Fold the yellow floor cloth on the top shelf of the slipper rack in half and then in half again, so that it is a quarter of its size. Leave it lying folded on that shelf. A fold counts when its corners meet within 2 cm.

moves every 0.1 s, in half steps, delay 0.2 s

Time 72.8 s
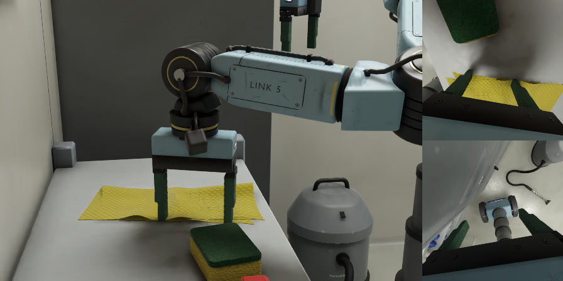C518 R550551581500600499561500579110e598510637 L492590436499600499401499517084e563539413

hold
hold
L500508498500500498503
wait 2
L502508498500498500497
hold
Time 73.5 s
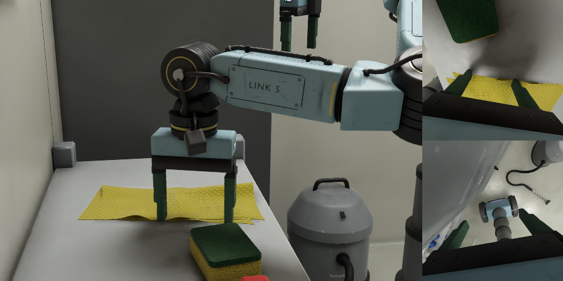C518 R550551581500600499561500579110e598510637 L492590436499600499402499517087e563539413

L502508498500500500500
L500506500500500502500
hold
L500508500500500502506
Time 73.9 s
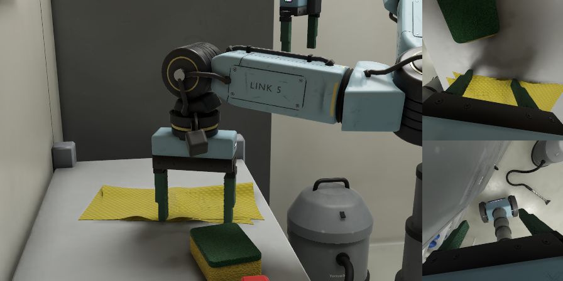C518 R550551581500600499561500579110e598510637 L492590436499600500401499517084e564540413

L496508500
L494508500500500502512
L490508500
L490508500500500502510
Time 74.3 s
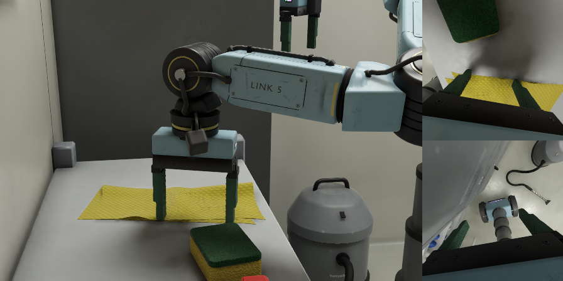C518 R550551581500600499561500579110e598510637 L492590436498600500401498517096e563540413

L490508502
L492508500
hold
hold
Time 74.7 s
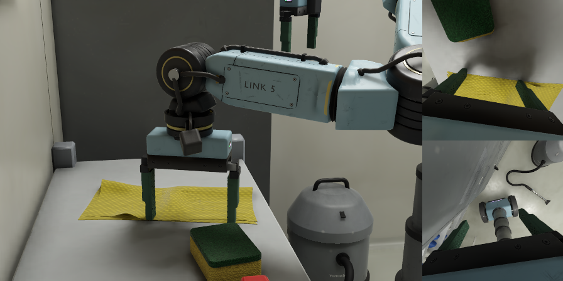C518 R550551581500600499561500579110e598510637 L490590436499600499401499517108e562539413

hold
L496504500
L490488504502498500500
L480470509
L459458519500496498500
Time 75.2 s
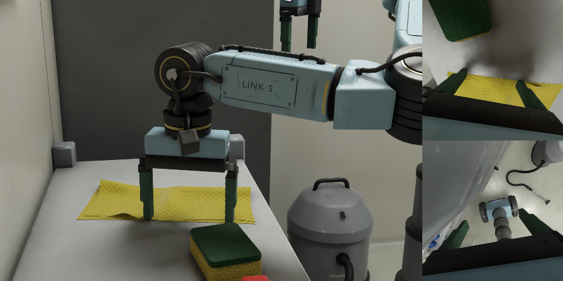C518 R550551581500600499561500579110e598511637 L489589436499600500401499516108e560539413

L441460528498494498473
L429472531500494498500e421448517
L425484533500494498460e419440523
L423496535500492498467
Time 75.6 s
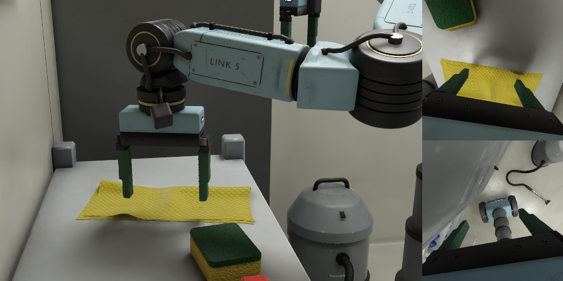C518 R550551581500600499561500579110e598510637 L479582441500600500401500513094e551535415

L427506537500494498500
L435518532500494498500
L445528522500494500500
L464532513
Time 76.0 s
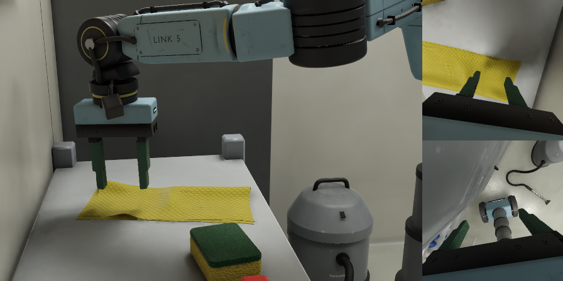C518 R550551581500600499561500579110e598510637 L461582450503600500400503508054e528513425

L482532507
L496522502
hold
hold
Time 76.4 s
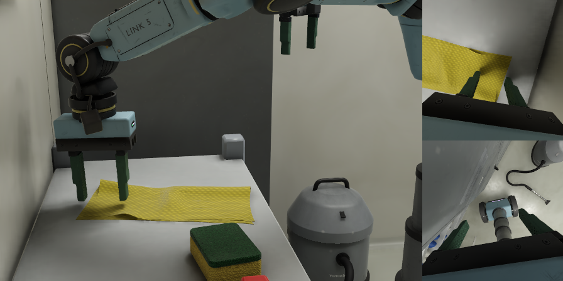C518 R550551581500600499561500579110e598510637 L456588451503600499400503507054e520503433

L500500502500498500500
hold
L500500500500500500500
L502502500500500500492
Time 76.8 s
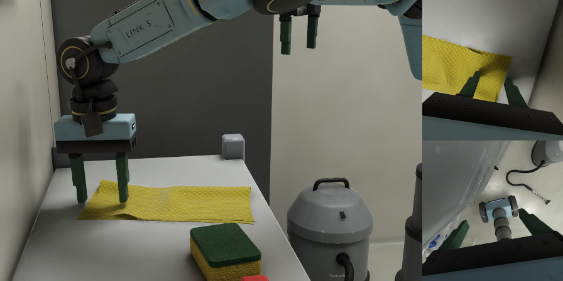C518 R550551581500600499561500579110e598510637 L456588452503600500400503506054e520503433

L504506500
L504510498500500502500
L504512498
L502512500
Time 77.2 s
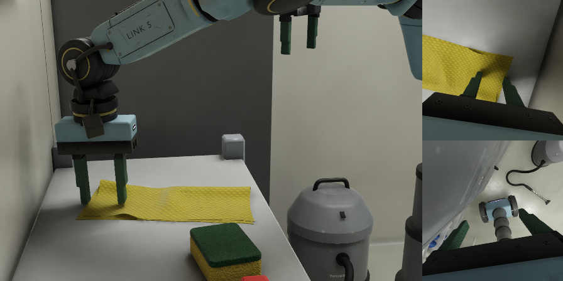C518 R550551581500600499561500579110e598510637 L457589451502600500400502506046e521503432

L502512500
hold
L502510498
L502508498
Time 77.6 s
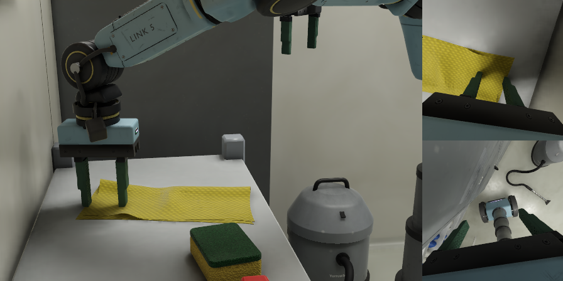C518 R550551581500600499561500579110e598510637 L456590452501600500400501506046e521503432

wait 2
L504508498
L506508498500500498497
L510508498
L512508496500500498493
L512508496
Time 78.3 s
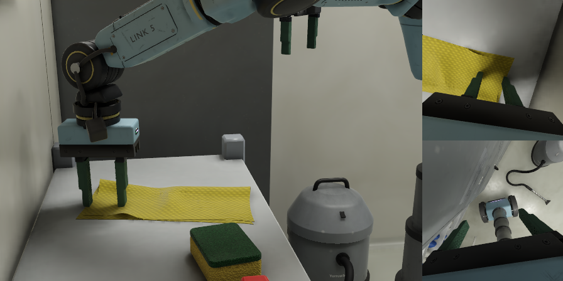C518 R550551581500600499561500579110e598510637 L457590452500600500400500506043e521504431

L510508496500500498492
L508508496
hold
L506508498
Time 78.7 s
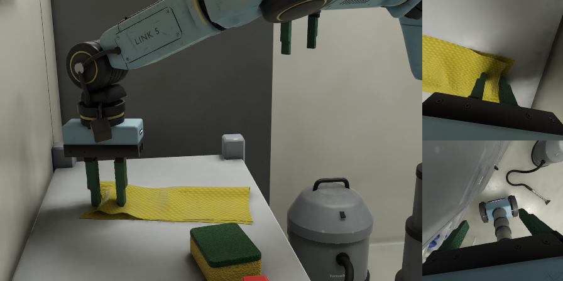C518 R550551581500600499561500579110e598510637 L458590452500600500400500506028e523505430

hold
hold
hold
L506508496500500496500
L510508496500500496494
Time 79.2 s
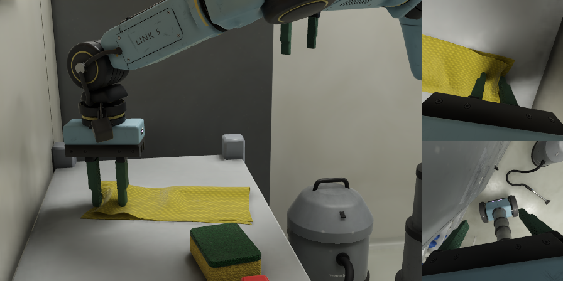C518 R550551581500600499561500579110e598510637 L459590452501600500400501506028e523506429

L512508496
L514508497500500496490
L514508497498500496490
L512508498498500496492
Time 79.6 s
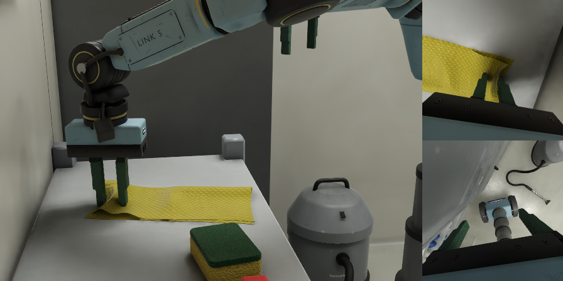C518 R550551581500600499561500579110e598510637 L460590451502600500400502506017e524507428

L512508498
L512508496500500496495
hold
hold
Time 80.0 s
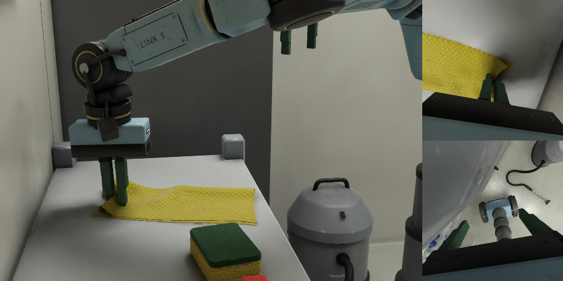C518 R550551581500600499561500579110e598510637 L462590451503600500400503506002e525508427

hold
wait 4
L506498498502502506500
L504488500501502514500
L500476502501500522500
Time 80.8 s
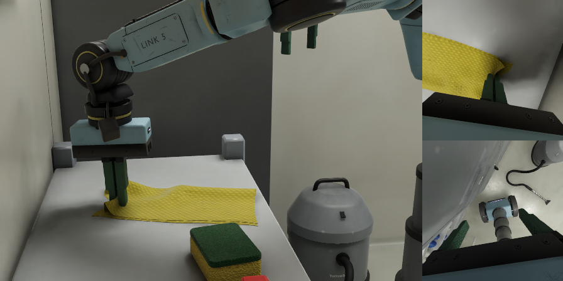C518 R550551581500600499561500579110e598510637 L462590451503600500400503507002e525508427

L498470500501500524500
L498482498499500516500
L500494498
hold
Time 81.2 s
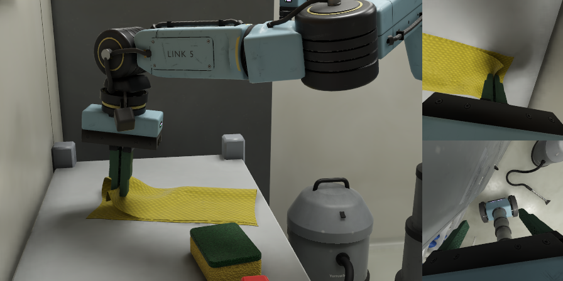C518 R550551581500600499561500579110e598510637 L462585451488599501401488507002e536525420

hold
L498504492500500494500
L499508484501498486500
L499512486501498484500
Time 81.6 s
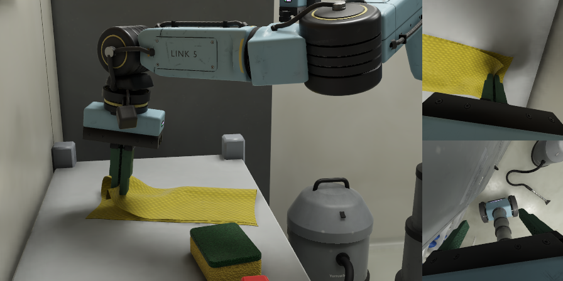C518 R550551581500600499561500579110e598510637 L463585450489599500401489507002e537525420

L500516488501500484500
L500514492500500490500
L498510498
L500508500
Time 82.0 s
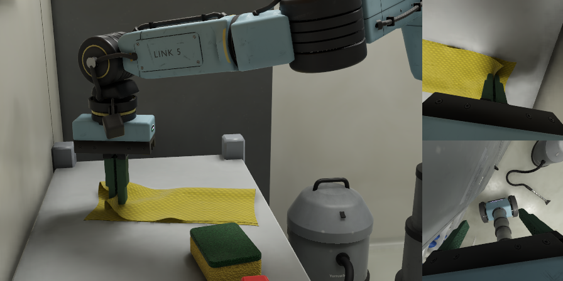C518 R550551581500600499561500579110e598510637 L462588448500600501400500506002e532519422

hold
hold
hold
L500500500498500500528
L500498502500500500540
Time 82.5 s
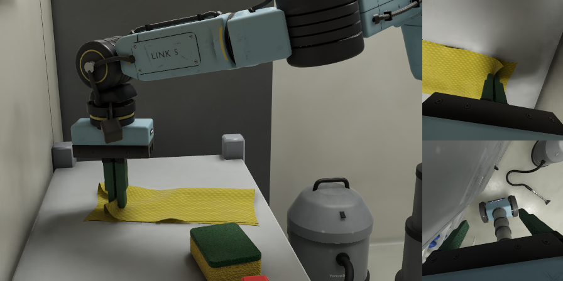C518 R550551581500600499561500579110e598510637 L462589448500600501400500506002e531519423

L500496502500500500540
L498496502500500498540
L496494506500500498540
L498494508
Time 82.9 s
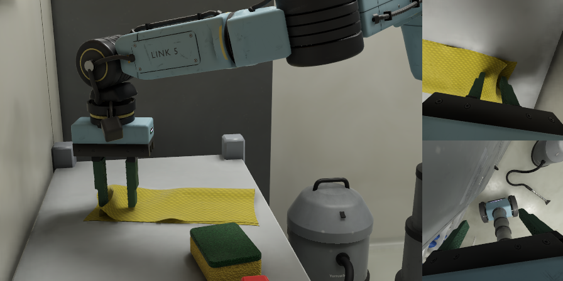C518 R550551581500600499561500579110e598510637 L462588448500600500400500506048e531518423

L500496506
hold
hold
hold
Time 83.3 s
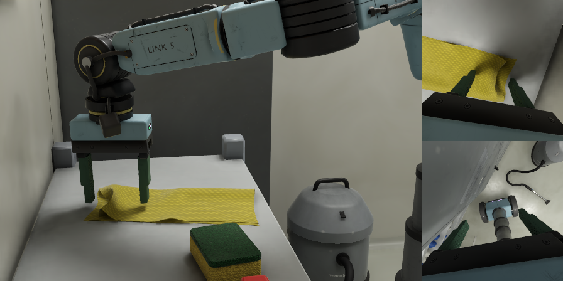C518 R550551581500600499561500579110e598510637 L462587449501600501400501506073e530516423

L498500502500498500473
L498502504500494498500
L496504506500494498500
L498504504
L500508500
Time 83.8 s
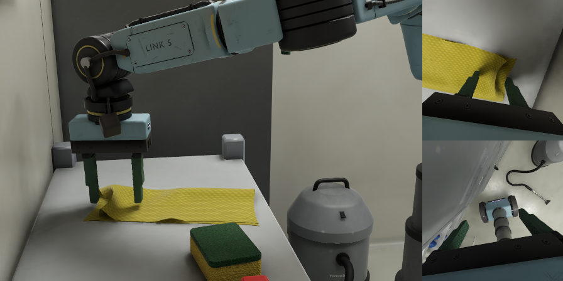C518 R550551581500600499561500579110e598510637 L461588450502600501400502503046e528513425

L502516498
L500516500
L500514500
L502514498
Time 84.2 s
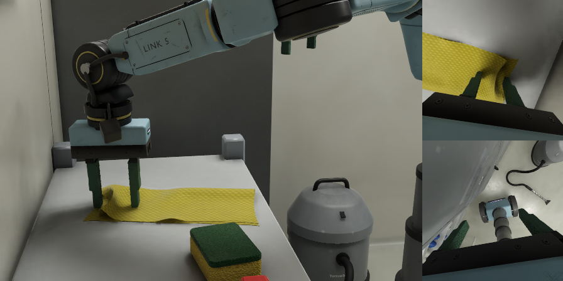C518 R550551581500600499561500579110e598510637 L461590450501600501400501503046e527511425

hold
L504514498500500498500
hold
hold
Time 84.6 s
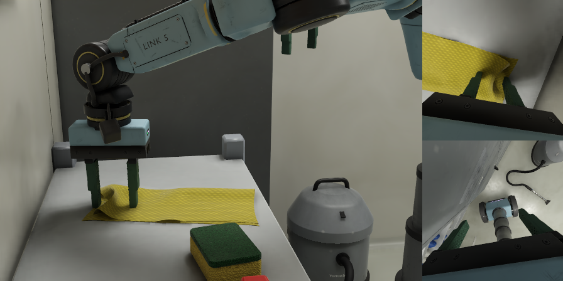C518 R551551581500600499561500579110e598510637 L461590450500600501400500503046e526509426

hold
L506512496500500498494
hold
hold
L506512496500500498497
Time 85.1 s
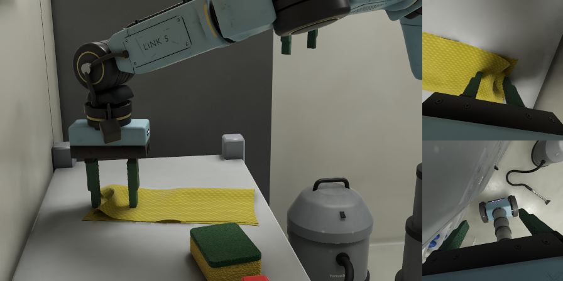C518 R550551581500600499561500579110e598510637 L461590450500600501400500503040e527511426

hold
hold
L506512496500500498495
hold
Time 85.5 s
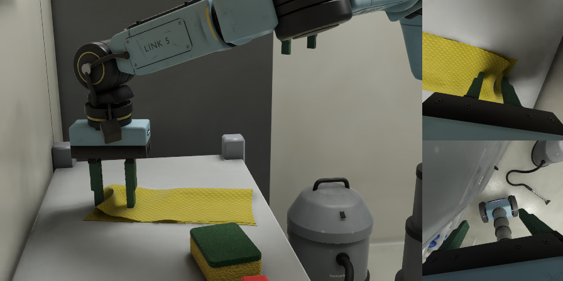C518 R550551581500600499561500579110e598510637 L461590450500600501400500503038e527511426

L508512498
hold
L506512496500500498493
hold
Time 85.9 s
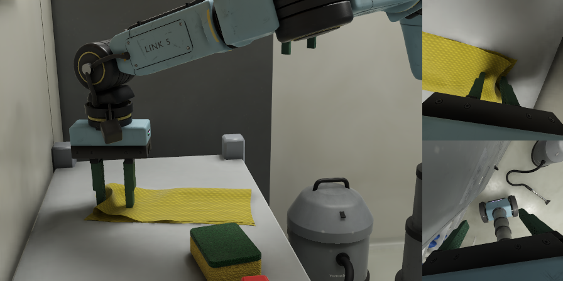C518 R550551581500600499561500579110e598510637 L461590450500600501400500503033e528512425

L506512496500500496494
hold
L508514496498500498497
hold
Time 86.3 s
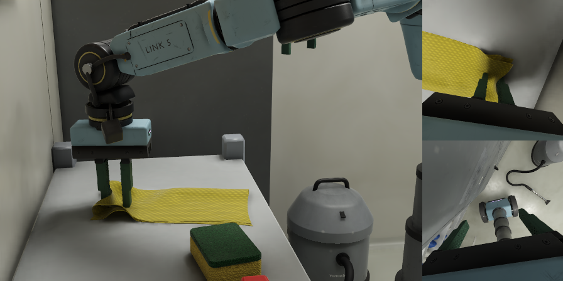C518 R550551581500600499561500579110e598510637 L461590450501600501400501503020e527511425

hold
hold
hold
L508512496500500498494
L508512496500500496491
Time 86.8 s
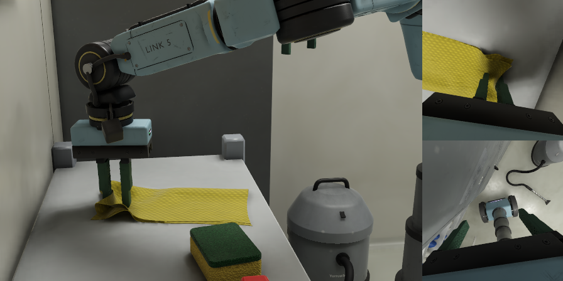C518 R550551581500600499561500579110e598510637 L461590450500600500400500503018e528512425

hold
L508514496500498498495
L510514496500498498495
hold
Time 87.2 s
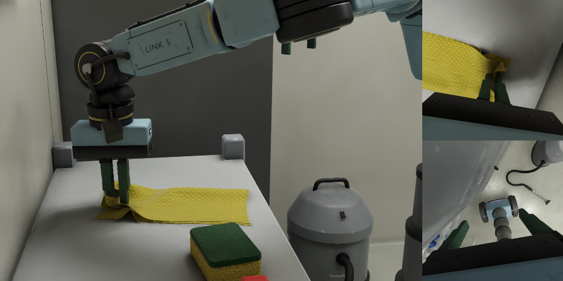C518 R550551581500600499561500579110e598510637 L462590450501600500400501503004e528513425

L508512496
hold
L506510498
L504508498
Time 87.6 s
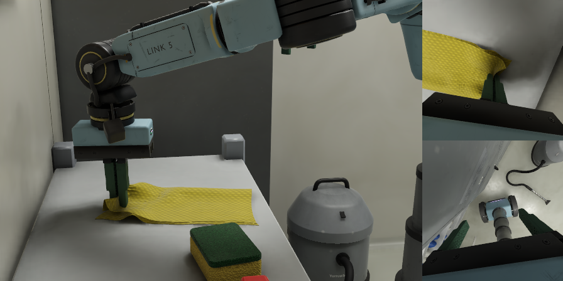C518 R550551581500600499561500579110e598510637 L462590450501600500400501502002e529514424

hold
hold
L506500500500502504500
L506488500500502510500
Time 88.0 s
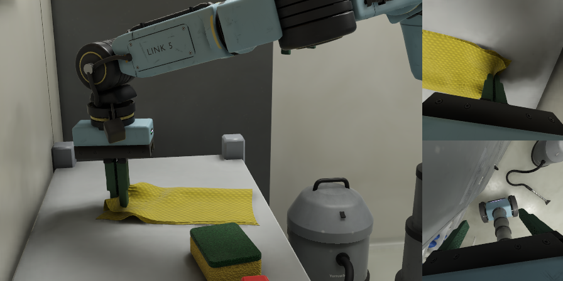C518 R550551581500600499561500579110e598510637 L463590450502600500400502502002e529514424

L502476498501500518500
L500472498501500522500
L500482498499498516500
hold
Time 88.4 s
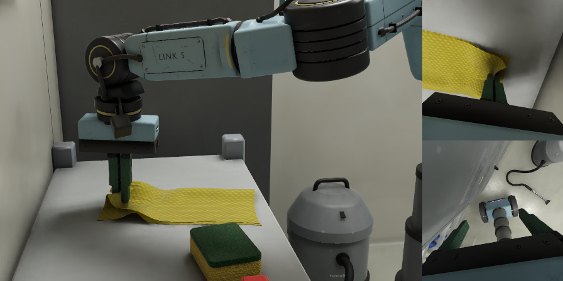C518 R550551581500600499561500579110e598510637 L463586450492600501400492503002e537527420

hold
L500500500
hold
hold
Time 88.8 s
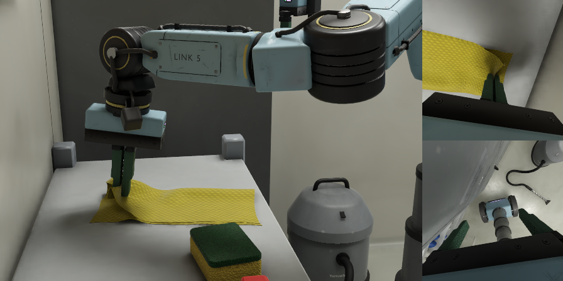C518 R550551581500600499561500579110e598510637 L463585450487599500401487502002e539528419

L502486498500502502500
L502472498500502506500
L506468500500500506500
L508474500500500504500
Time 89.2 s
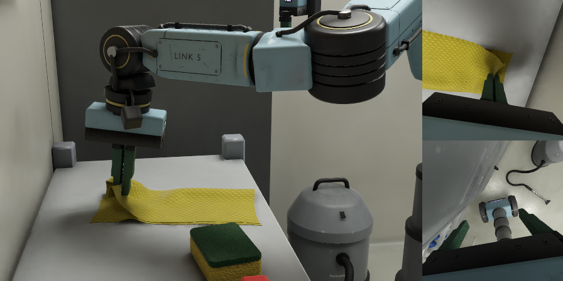C518 R550551581500600499561500579110e598510637 L463582450486599501401486503002e540529419

L504486500
L502496498
hold
hold
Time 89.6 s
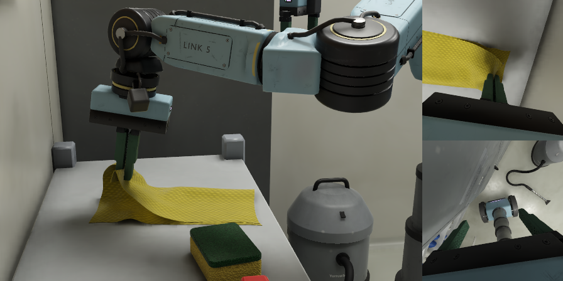C518 R550551581500600499561500579110e598510637 L465578450483599501401483503002e542531418

hold
L496510498498500490500
L494520494499500478500
L492520494499500472500
L492516494499500472507
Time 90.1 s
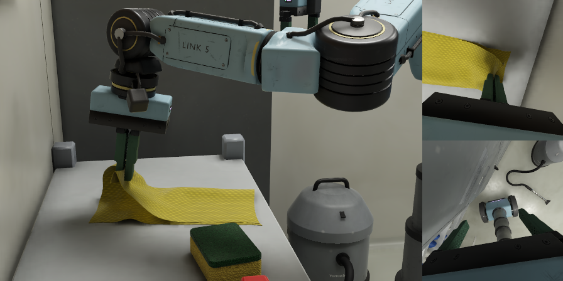C518 R550551581500600499561500579110e598510637 L465579449486599500401486503002e540529419

L494508496501500480500
L494502496500500490512
L494502498
L492500500500500500519
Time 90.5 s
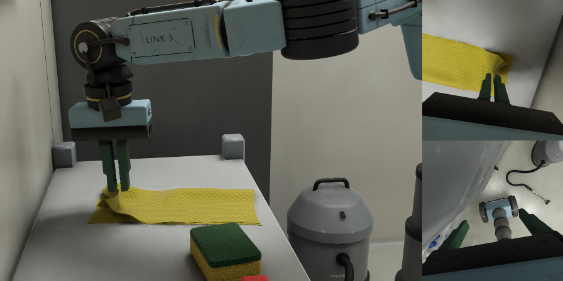C518 R550551581500600499561500579110e598510637 L463582448505600500400505504008e530516424

L492500500
L490500500500500500528
L490498500500500502500
L490496500500500506500
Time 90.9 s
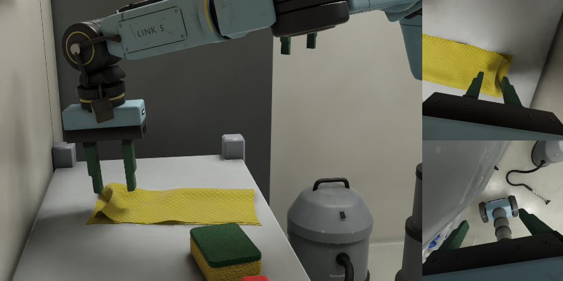C518 R550551581500600499561500579110e598510637 L461582448507600500400507504040e527510426

hold
hold
L500500500500500502500
hold
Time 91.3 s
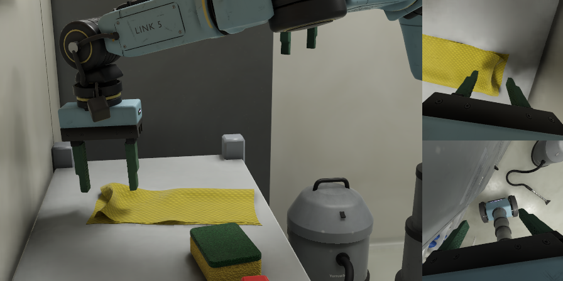C518 R550551581500600499561500579110e598510637 L460582448504600500400504504062e526509426

hold
L510510500500500504497
L520518499502500508500
L528516497502500506500
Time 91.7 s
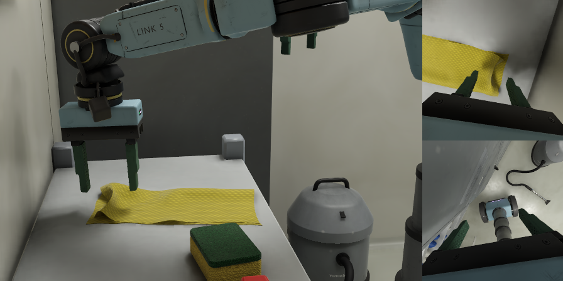C518 R550551581500600499561500579110e598510637 L460582448504600500400504504062e527511426

L530510497
L528508499
L526508499
L522510499
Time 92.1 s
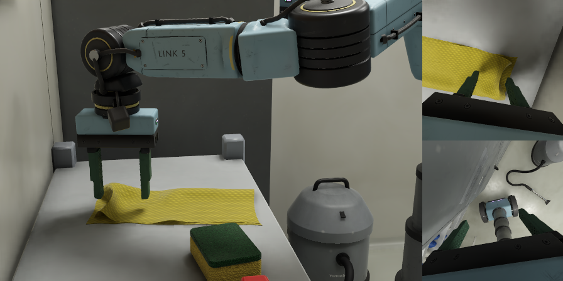C518 R550551581500600499561500579110e598510637 L466585447499600500400499503059e537527421

L516510499
hold
hold
L500500500
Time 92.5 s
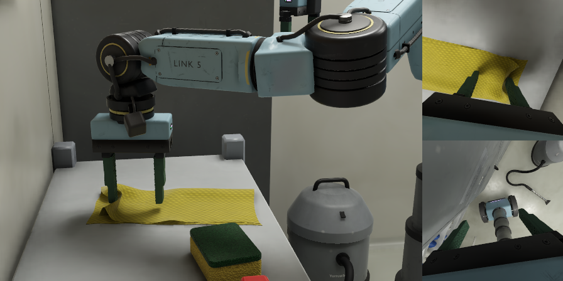C518 R550551581500600499561500579110e598510637 L470587447500600500400500504059e540530419

hold
L500502500
L502508500
L502512500
L502514500
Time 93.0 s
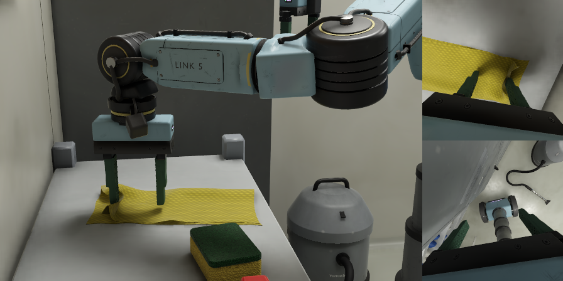C518 R550551581500600499561500579110e598510637 L470588447500600500400500504059e540530419

L502514500
L500512500
hold
hold
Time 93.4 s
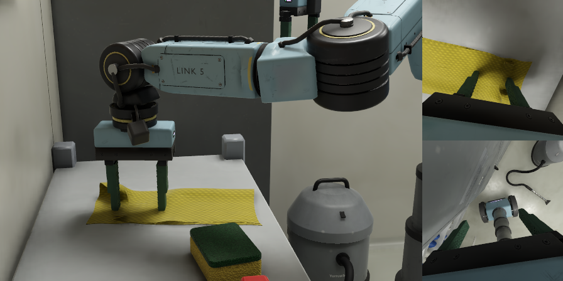C518 R550551581500600499561500579110e598510637 L470590447499600500400499504059e540531419

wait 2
L498502500500500500500
hold
L500502500
hold
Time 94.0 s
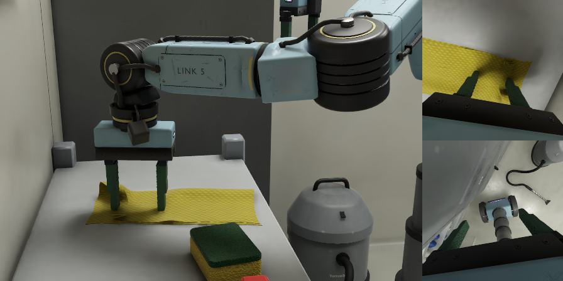C518 R550551581500600499561500579110e598510637 L470590447498600500400498504059e540531420

hold
hold
L500500500
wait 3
L502506500500500500507
L506508498500500498516
